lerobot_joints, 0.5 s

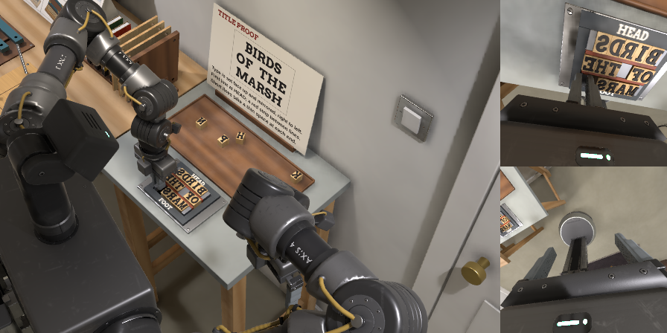R joints 132 31 -89 137 -77 41 -159, 343 -177 1259, 0 0 -100, 0 -100 0, 110. L joints 85 57 -121 123 -61 -21 -16, 359 366 884, 0 0 -100, 23 -97 0, 9. Torso joints 834. Camera -18 -676 2347, 33 52 -79, 86 -51 1
{"right_j1.pos": 131.6, "right_j2.pos": 30.9, "right_j3.pos": -88.6, "right_j4.pos": 136.8, "right_j5.pos": -76.9, "right_j6.pos": 40.6, "right_j7.pos": -158.8, "right_grip.pos": 100, "left_j1.pos": 84.7, "left_j2.pos": 56.8, "left_j3.pos": -120.8, "left_j4.pos": 122.8, "left_j5.pos": -60.9, "left_j6.pos": -20.6, "left_j7.pos": -15.6, "left_grip.pos": 8, "t1.pos": 833.7}

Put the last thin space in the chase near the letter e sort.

{"right_j1.pos": 131.6, "right_j2.pos": 30.9, "right_j3.pos": -88.7, "right_j4.pos": 136.8, "right_j5.pos": -76.9, "right_j6.pos": 40.5, "right_j7.pos": -158.8, "right_grip.pos": 100, "left_j1.pos": 84.1, "left_j2.pos": 57.4, "left_j3.pos": -120.9, "left_j4.pos": 122.3, "left_j5.pos": -60.2, "left_j6.pos": -21.0, "left_j7.pos": -16.8, "left_grip.pos": 0, "t1.pos": 833.7}
